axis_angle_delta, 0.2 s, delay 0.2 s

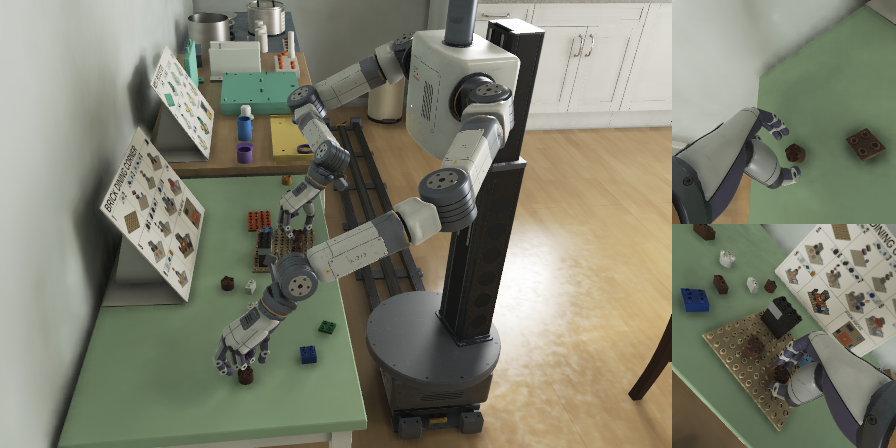R 481 47 38, 0 2 -100, 99 11 0, 24, tips 17 26 124, 24 65 126, 6 66 125, -10 43 56, -22 42 51. L 700 486 46, 0 0 -100, -100 -10 0, 52, tips 15 -13 124, 23 -80 125, 7 -80 125, -10 -41 66, -21 -39 60. Base. Camera 807 1355 918, -27 -80 -53, -95 30 3

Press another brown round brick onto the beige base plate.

right position: 0.1 0.1 -0.1; rotation: -0.01 -0.01 1.00 1.0; gripper: 0.9; thumb: 0.1 2.4 -0.8; index: -0.2 -1.3 -0.4; middle: 0.0 -1.1 -0.5; ring: 0.0 0.0 0.0; little: 0.0 0.0 0.0
left position: 0.0 0.0 -0.8; gripper: 4.7; thumb: 0.0 -0.5 0.0; index: 0.0 0.5 0.0; middle: 0.0 0.4 0.0; ring: 0.0 0.0 0.0; little: -0.1 0.0 -0.1
base: 0.0 0.0 0.0
